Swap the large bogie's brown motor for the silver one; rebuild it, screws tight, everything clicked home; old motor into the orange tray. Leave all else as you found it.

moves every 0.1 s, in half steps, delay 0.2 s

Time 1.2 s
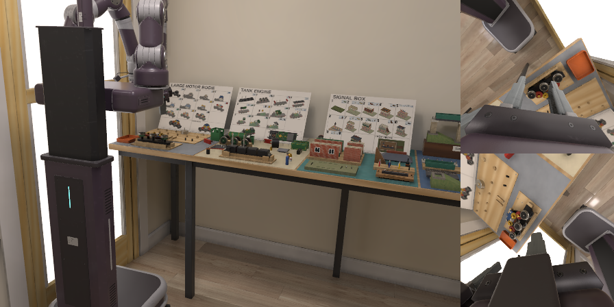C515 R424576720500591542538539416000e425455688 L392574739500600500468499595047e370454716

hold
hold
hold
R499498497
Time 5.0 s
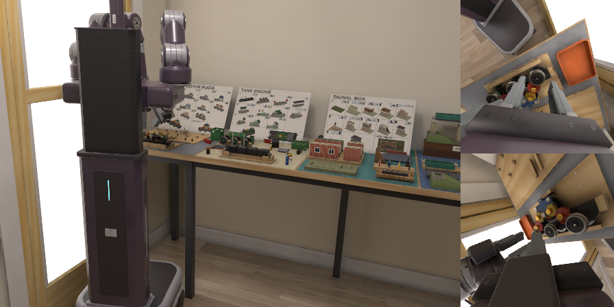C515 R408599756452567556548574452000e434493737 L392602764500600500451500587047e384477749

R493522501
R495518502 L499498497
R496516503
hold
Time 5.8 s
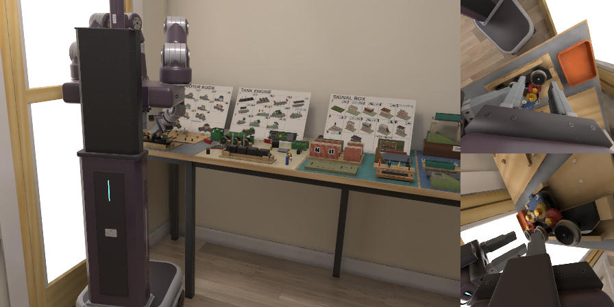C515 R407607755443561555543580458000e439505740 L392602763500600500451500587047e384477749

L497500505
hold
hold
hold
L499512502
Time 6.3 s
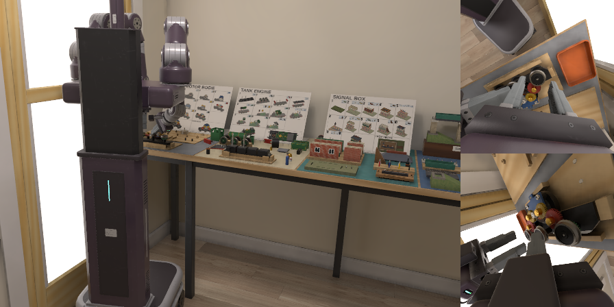C515 R407607755443561555543580458000e439505740 L392602764500600500451500587047e383477749

L499526502
L499532502
L497530501
L499518502501502498500
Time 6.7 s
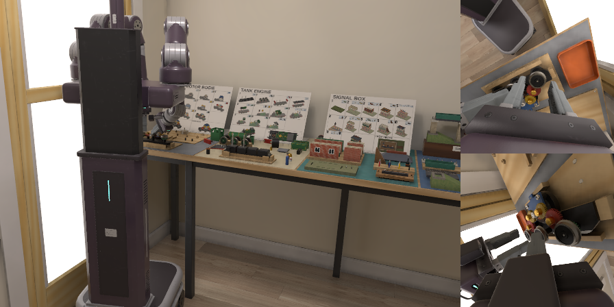C515 R407607755443561555543580458000e439505740 L392606764500600500451500587047e384480750

L499506502
hold
hold
L499500502500500500460
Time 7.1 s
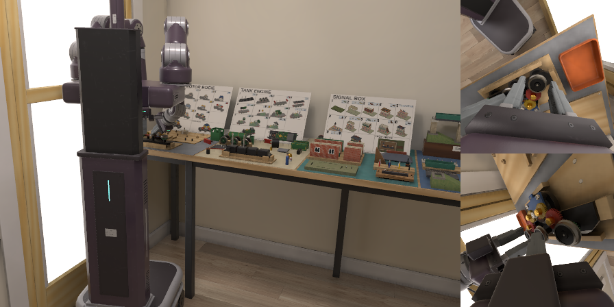C515 R407607755443561555543580458000e439505740 L392609764500600500451500587047e384483752

L499500502500500500460
L499500502500500500460
L499500502500500500490
L499500502500500500490
L499494502500500500490
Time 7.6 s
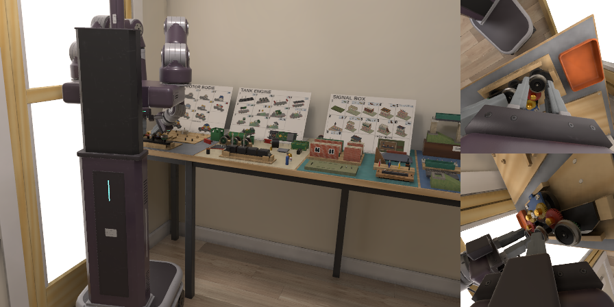C515 R407607755443561555543580458000e439505740 L392609764500600500451500587033e385483752

L499488502
L499480502
L497482501
L497480501
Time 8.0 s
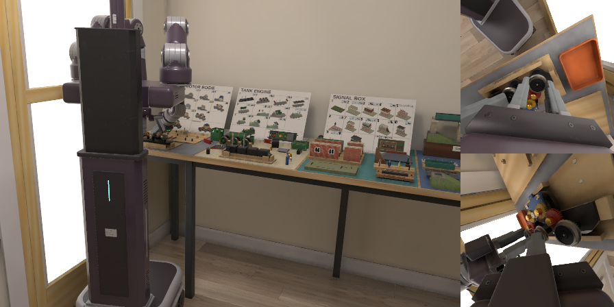C515 R407607755443561555543580457000e439505740 L392608764500600501451500587033e384482751

L499478502
L499484502
hold
hold
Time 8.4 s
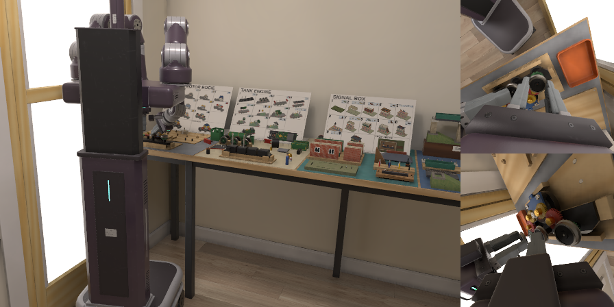C515 R407607755443561555543580458000e439505740 L392603764500600501451500587033e384478750

L499500502
L500500504
L504500515
L509502531
L519504556
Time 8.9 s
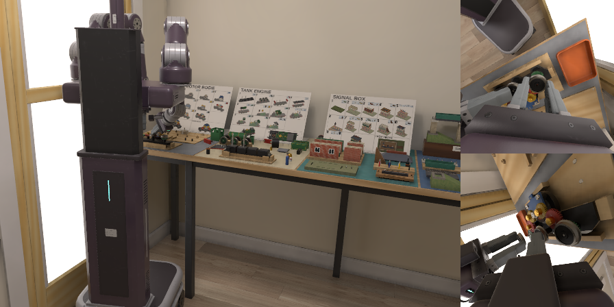C515 R407607755443561555543580458000e439505740 L392603764500600501451500587033e383478750

L528504579
L532504592
L534506598
L534510598
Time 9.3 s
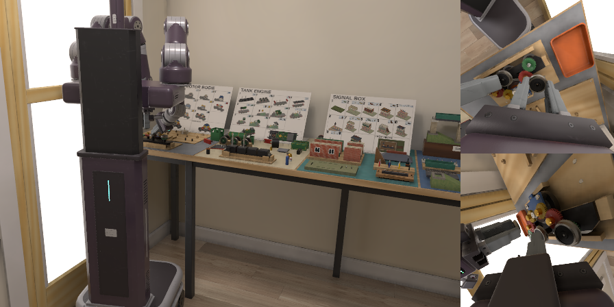C515 R407607755443561555543579457000e439505740 L396603775500600500451500587033e384481753

L533518595
L528542579
L520566559
L511570532
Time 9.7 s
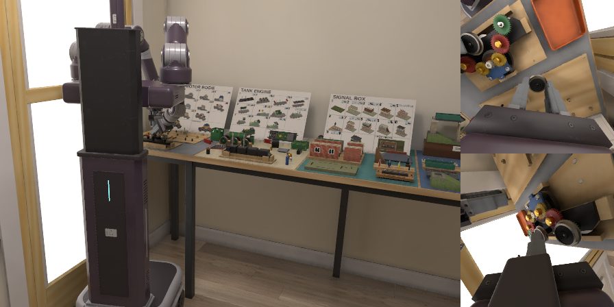C515 R407607755443561555543579457000e439505740 L403605795500600499451500587033e384492759

L503560513
L499542502
L498524499
L500510500
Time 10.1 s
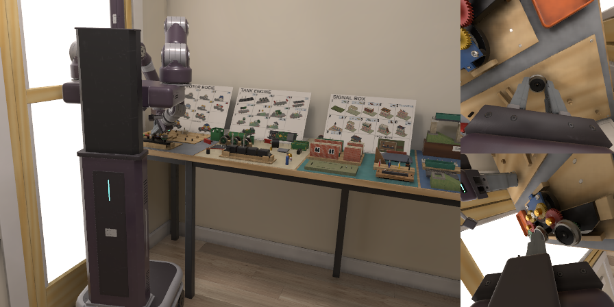C515 R407607755443561555543579457000e439505740 L406618803500600500451500587033e385509762

hold
hold
L500506500498500499514
hold
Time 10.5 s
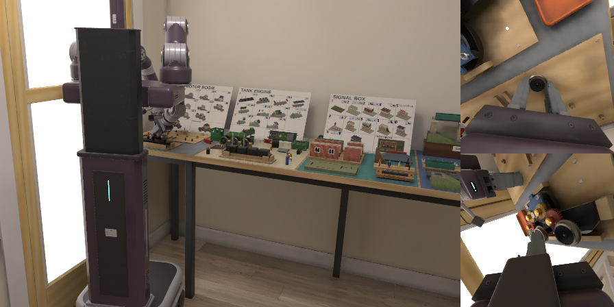C515 R407607755443561555543579458000e439505740 L406621803500600500451500587033e385512762

hold
hold
L498492499
L497478501
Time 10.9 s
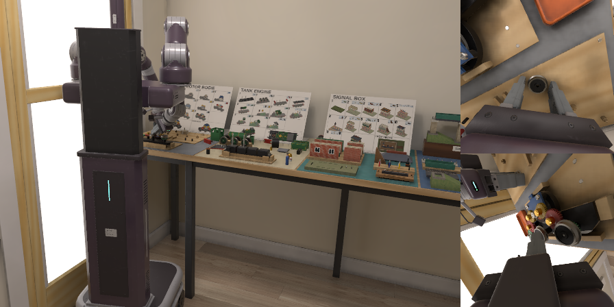C515 R407607755443561555543579457000e439505740 L406622803501600500451501587047e385513762

L498454499
L497428492
L493422470500504500476
L486436439499512502500
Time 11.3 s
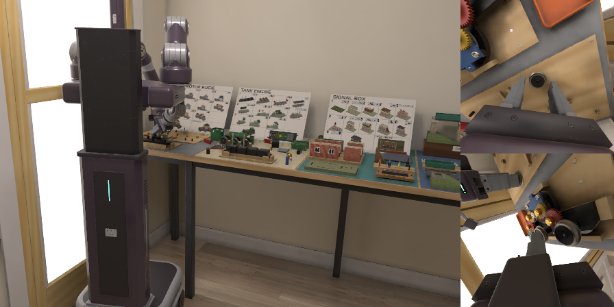C515 R407607755443561555543580458000e439505740 L406615803501600500451500587047e385508762

L482460415499518502500
L480482402497520501500
L479496400497520501500
L478500402497520501500
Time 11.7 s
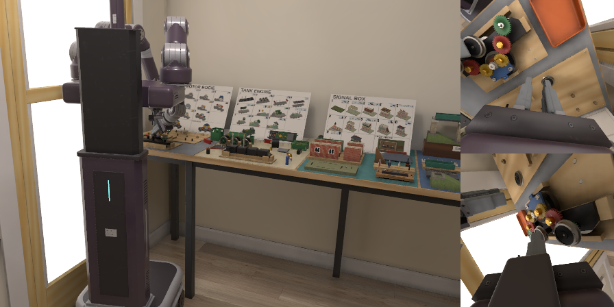C515 R407607755443561555543580458000e439505740 L403603789501600501460499592023e385489757

L481500417497516501500
L485500441497512501500
L490502466
L496502487
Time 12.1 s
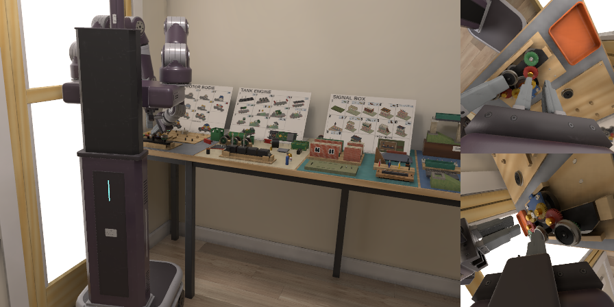C515 R407607755443561555543580458000e439505740 L400603770500600501471499596023e387481750

hold
hold
hold
hold
hold
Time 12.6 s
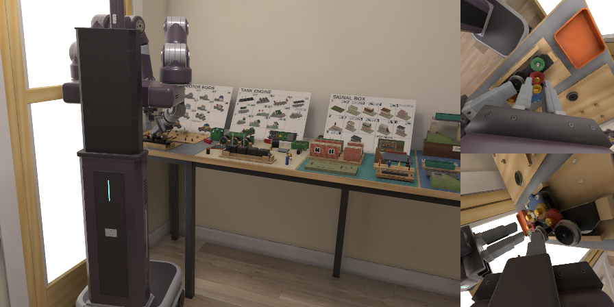C515 R407607755443561555543580458000e439505740 L399603767500600500473500596023e387480749

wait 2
L498516499501502498500
L498528499
L497534501
L499530502
L497520501
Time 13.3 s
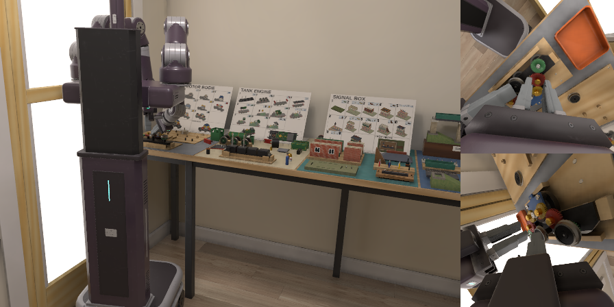C515 R407607755443561555543579458000e439505740 L399606767500600500474500597023e388482750

hold
hold
L500500500
L499500502500500500477
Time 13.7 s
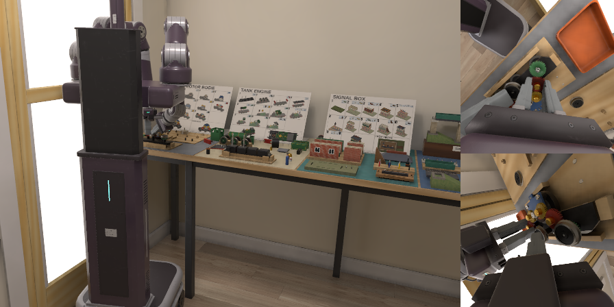C515 R407607755443561555543579458000e439505740 L399610767501600500474500597023e388486751

L499500502
hold
hold
L500496500
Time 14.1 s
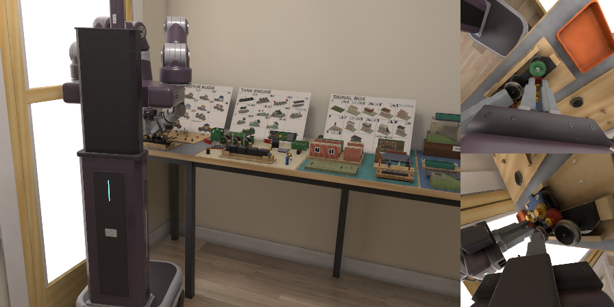C515 R407607755443561555543579458000e439505740 L399610767500600501474500597012e388486751

L500490500
L500482500
L499482502
L499478502
L497472501
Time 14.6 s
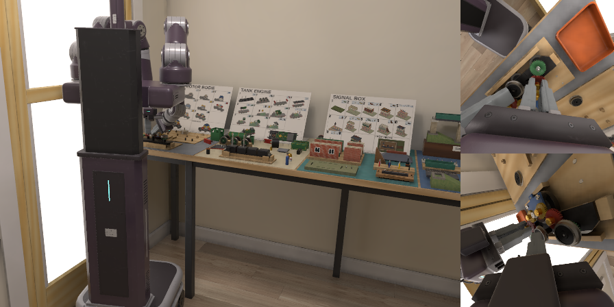C515 R407607755443561555543579458000e439505740 L399608767500600501474499597012e388484750

L499476502
L499488502
hold
hold
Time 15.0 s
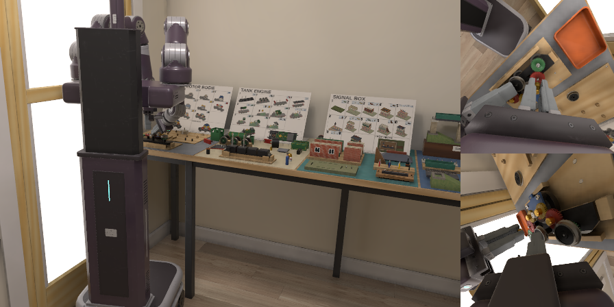C515 R407607755443561555543580458000e439505740 L399603767501600501474499597012e387480749

R498502499 L496502516
R504486497496502496500 L493502532
R509456500496510487500 L490502555
R513430502494520477500 L489502575500500500500
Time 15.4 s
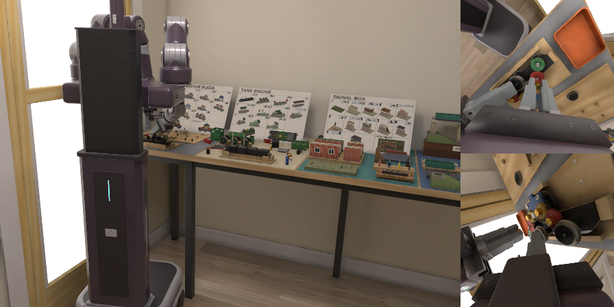C515 R407607755443561555544579457000e439504740 L399603768500600500474500597012e387480749

R513422505493528465500 L485502587
R520424510491532460540 L485504593
R547440508493528465500 L484512595
R580458505496518473500 L485524591
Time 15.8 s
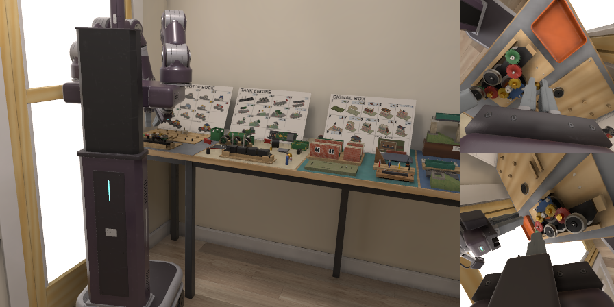C515 R410595756460571558549570448000e430486734 L397604783500600499474501597012e382484755

R604468503497512479500 L493550572
R611468502497512479500 L495570549
R610468499496512478500 L497568523
R608468498493512479500 L497552505
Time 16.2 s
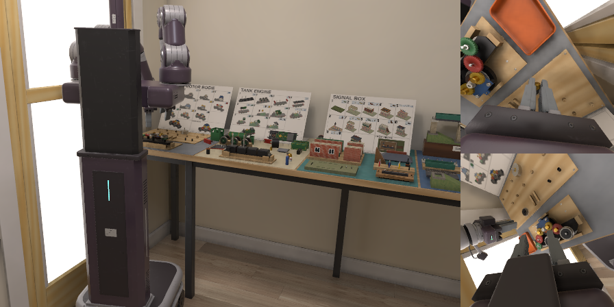C515 R424585758484579559554557438040e432470728 L394609801500600499474501597012e378497762

R608468498491512478500 L499536497
R608466498490512479500 L499522497
R608466498489512481500 L501510498
R608466498488510483500
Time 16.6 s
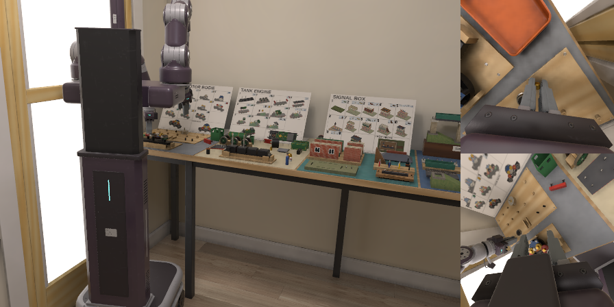C515 R447578759500583556557546432040e447461724 L393621805500600500474500597012e378509764

R608468498487508482500
R608466498486508484500
R606466498485506486500
R606466499485504486500
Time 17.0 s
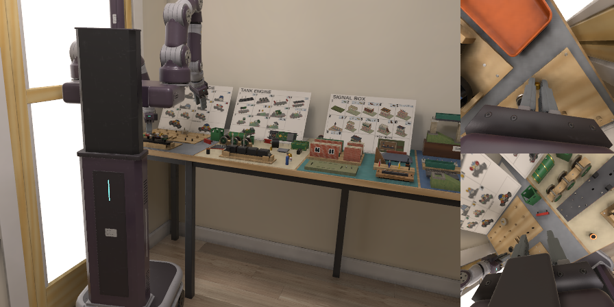C515 R469571759513586549557534425040e457453717 L393622805500600500474500597012e378510764

R604468498486502488500
R596468497487500491500
R575474497488500492500
R551482497492500494500
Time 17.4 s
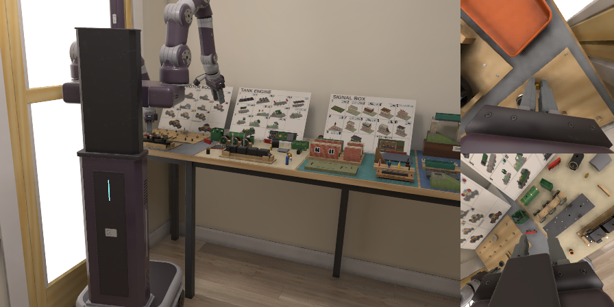C515 R490565759521589540558521421040e464449712 L393622805500600500474500597012e378510764

R527490496
hold
hold
hold
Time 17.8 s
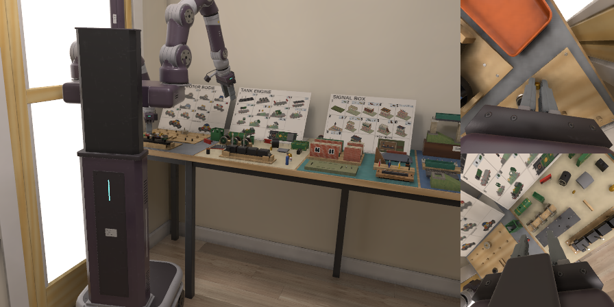C515 R501561759524591535559515421040e467448711 L393622805500600500474500597012e378510764

L501504498500500500511
R501498498
hold
hold
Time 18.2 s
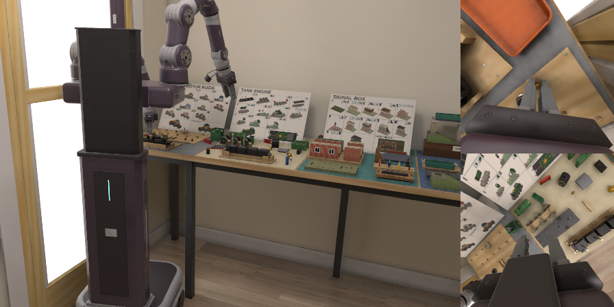C515 R502561759525590535559514420040e468448710 L393622805500600500474500597017e378510764

L498500499
L498486499
L499466497
L501436489
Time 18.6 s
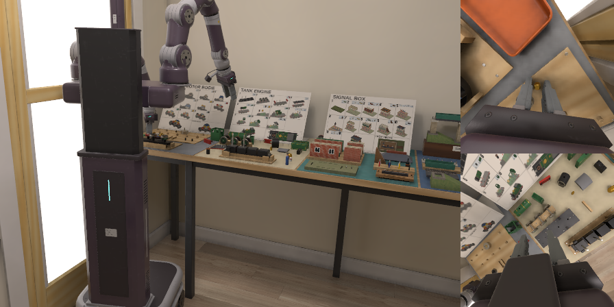C515 R502561759525590535559514420040e468448710 L393622805500600500474500597023e378510764

L503416477500498500515
L505424449500486500500
L509446420498472499500
L513472399497466501500
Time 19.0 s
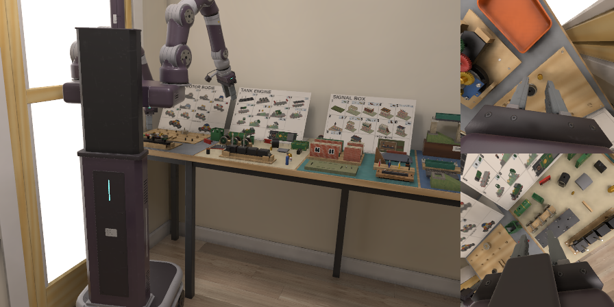C515 R502561759525591535559514420040e468448710 L394608802500600501472499596038e378498762

L514488393497466501500
L514498393497468501500
L513500399497470501500
L507506423497476501500
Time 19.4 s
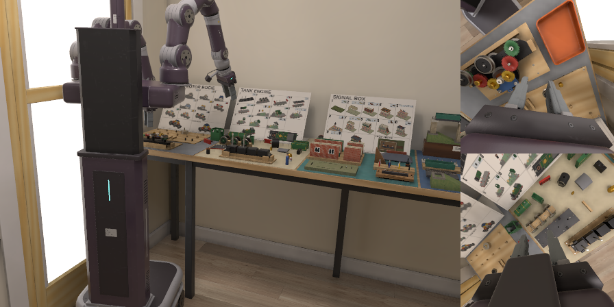C515 R502561759525591535559514420040e468448710 L397603781500600501451500587038e382484755

L504508453500486500500
L500508478500494500500
hold
hold
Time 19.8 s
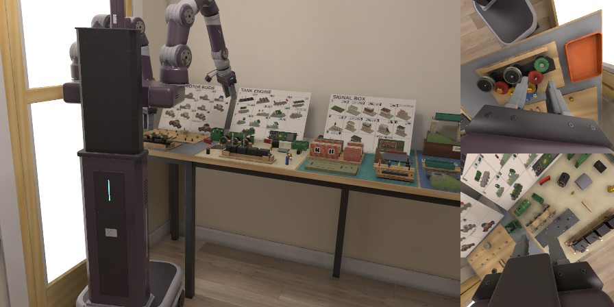C515 R502561759525591535559515420040e468448710 L399605768500600501439499579038e387481749

hold
hold
hold
L497498496
L498496495
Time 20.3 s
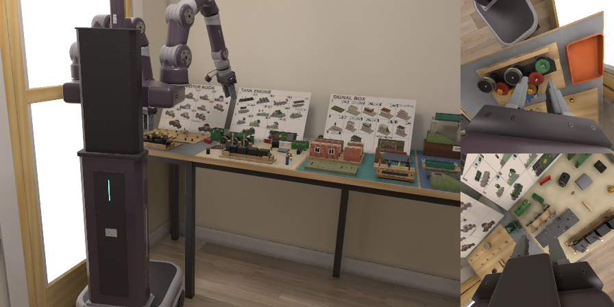C515 R502561759525590535559515420040e468448710 L399605768500600500438500579038e387481749

hold
hold
hold
L498510499498500499500
L498520499
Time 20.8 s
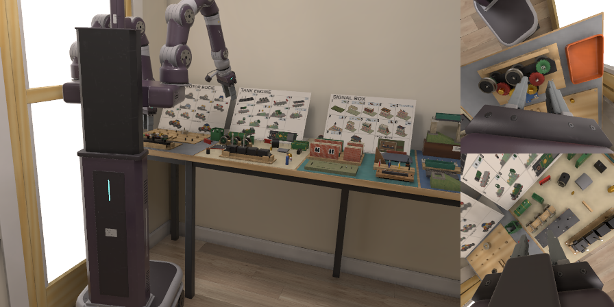C515 R502561759525590535559514420040e468448710 L399605767500600500438500579038e387481749

L496524498
L498522499501498498500
L497520496
L499516497
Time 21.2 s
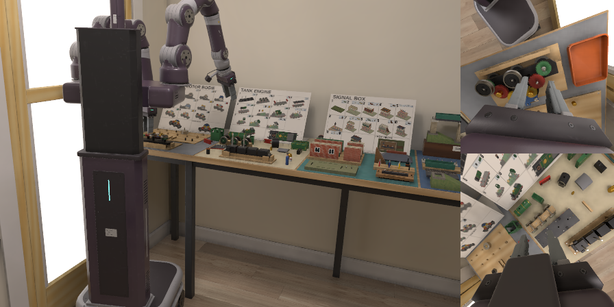C515 R502561759525591535559514420040e468448710 L399608767500600499438501579038e388484750

L498508499
hold
hold
L498498499500500500462
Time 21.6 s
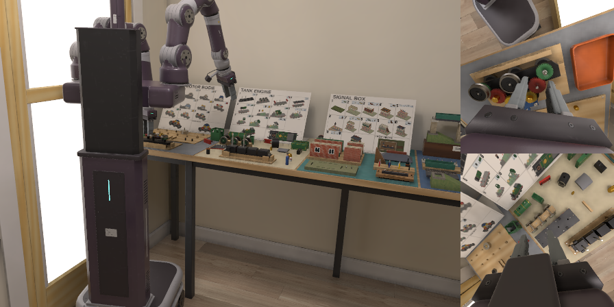C515 R502561759525590535559515420040e468448710 L399612767501600499438501578038e388488751

hold
hold
hold
L498498499
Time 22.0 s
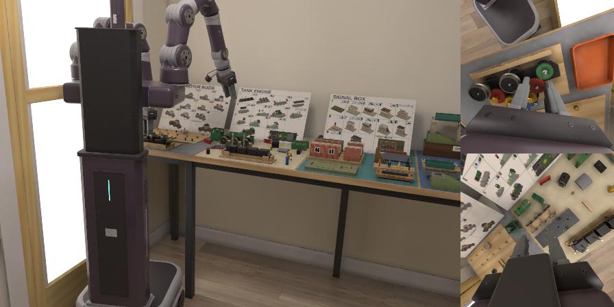C515 R502561759525590535559515420040e468448710 L399612767501600499438501578032e388488751

L499490497
L499480497
L499472497
L498468499
L498468499
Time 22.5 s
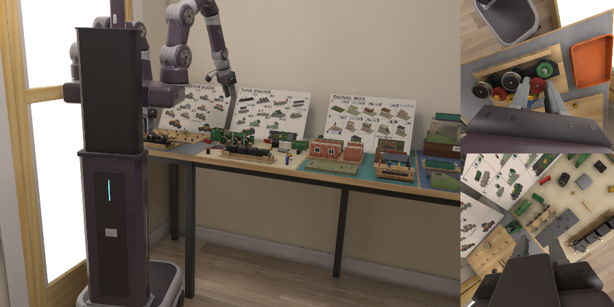C515 R502561759525591535559514420040e468448710 L399609767501600500438501578032e388486750

L498470499
L497482496
hold
hold
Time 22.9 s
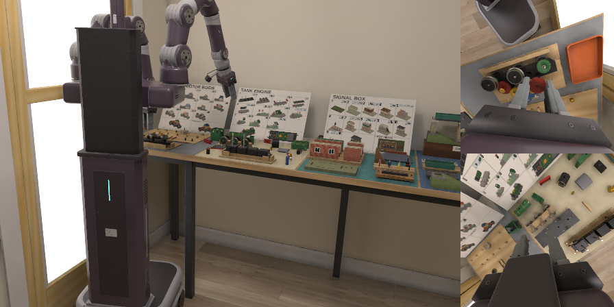C515 R502561759525591535559514420040e468448710 L399603767501600500438501578032e387480748

hold
L496498512
L492500529
L486502555
L481502578
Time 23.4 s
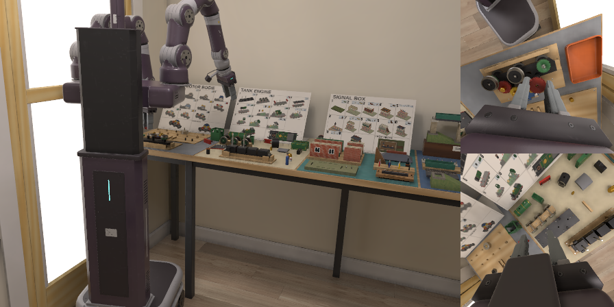C515 R502561759525590535559515420040e468448710 L399603768501600499438501578032e386480749

L477502591
L477502596
L477502596
L477504596
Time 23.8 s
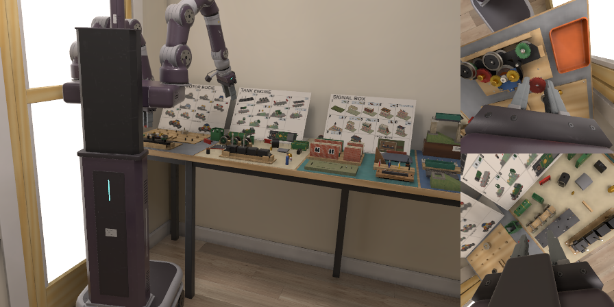C515 R502561759525590535559515420040e468448710 L396604783501600499438502578032e381484755

L477508596
L478518592
L482544576
L487568552
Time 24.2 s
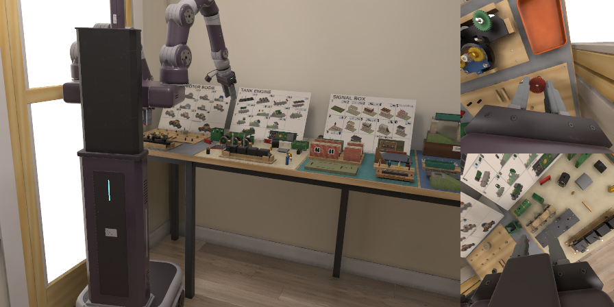C515 R502561759525590535559515420040e468448710 L391605803501600498438502578032e376494762

L492570525
L496556507
L498536499
L499520497
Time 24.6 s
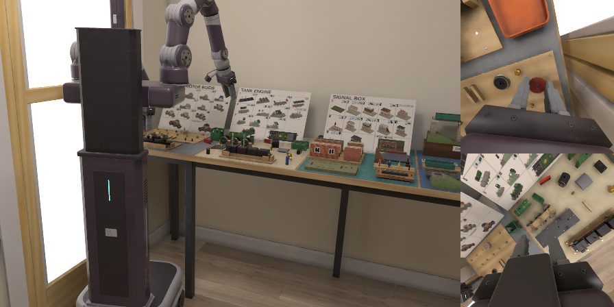C515 R502561759525590535559514420040e468448710 L388617815500600498437502578032e373512767

L501508498
hold
hold
L499504497500500500510
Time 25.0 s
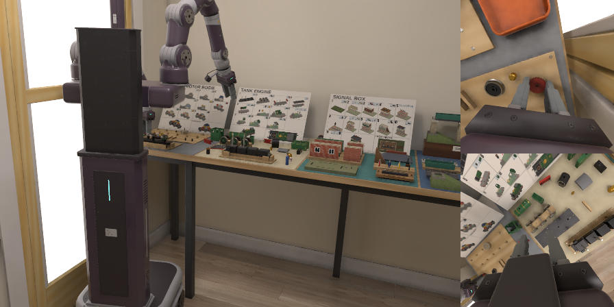C515 R502561759525590535559515420040e468448710 L388622816500600499438501578032e373518766

L499504497500500500506
hold
hold
L499498497
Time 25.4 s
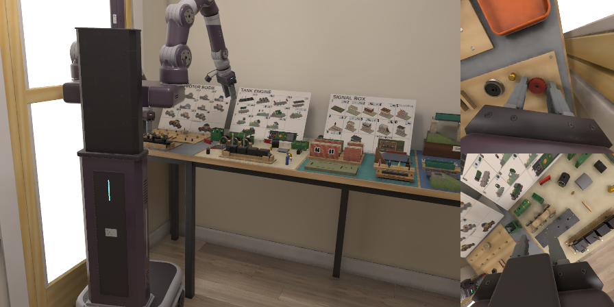C515 R502561759525590535559514420040e468448710 L388622816500600499438501578038e373518766

L499484497
L500462496
L504430488
L511412474500506500484
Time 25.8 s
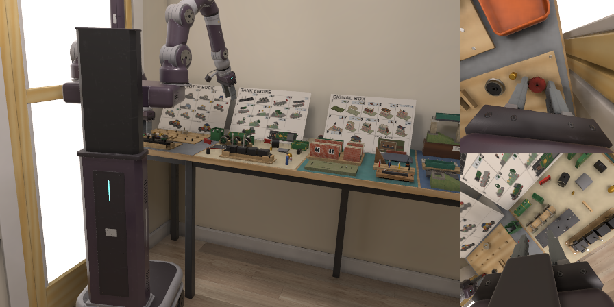C515 R502561759525591535559514420040e468448710 L388620816500600499438501578038e373517766

L524422447500530500500
L536450420498556499500
L544476404498568499500
L547490398498568499500
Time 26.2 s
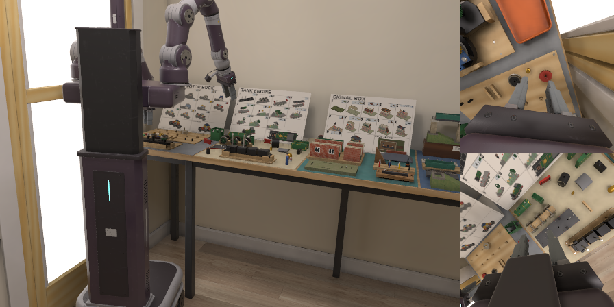C515 R502561759525591535559514420040e468448710 L392605808501600501449500586038e375499764

Re500500500 L547496394498566499500e547460465
L547498394498566499500
L547498398500566500500
L544500404500562500500
